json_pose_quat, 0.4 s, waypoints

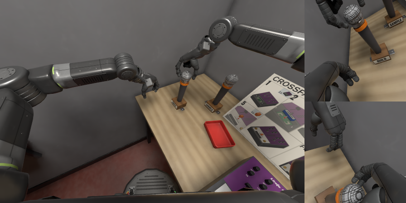R 524 -189 232, -10 -12 -99, 63 76 -16, 58, tips 15 10 124, 24 83 125, 6 83 125, -10 40 66, -21 39 60. L 485 -5 154, 0 0 -100, -70 72 0, 57, tips 15 -11 125, 24 -82 126, 6 -83 126, -10 -40 66, -22 -39 59. Base. Head -2 49. Camera 78 -4 564, 64 -2 -76, -3 -100 0
{"right": {"position": [0.524, -0.189, 0.232], "rotation": [0.024, -0.339, -0.938, 0.075], "gripper": 0.058, "thumb": [0.015, 0.010, 0.124], "index": [0.024, 0.083, 0.125], "middle": [0.006, 0.083, 0.125], "ring": [-0.010, 0.040, 0.066], "little": [-0.021, 0.039, 0.060]}, "left": {"position": [0.485, -0.005, 0.154], "rotation": [0.000, 0.376, -0.927, 0.001], "gripper": 0.057, "thumb": [0.015, -0.011, 0.125], "index": [0.024, -0.082, 0.126], "middle": [0.006, -0.083, 0.126], "ring": [-0.010, -0.040, 0.066], "little": [-0.022, -0.039, 0.059]}, "base": [0.000, 0.000, 0.000], "head": [-0.033, 0.854]}

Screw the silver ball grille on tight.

{"right": {"position": [0.522, -0.189, 0.231], "rotation": [-0.014, 0.099, -0.989, 0.105], "gripper": 0.059, "thumb": [0.016, 0.010, 0.124], "index": [0.024, 0.082, 0.125], "ring": [-0.010, 0.040, 0.065]}, "left": {"index": [0.024, -0.083, 0.126], "little": [-0.021, -0.039, 0.060]}, "head": [-0.036, 0.853]}
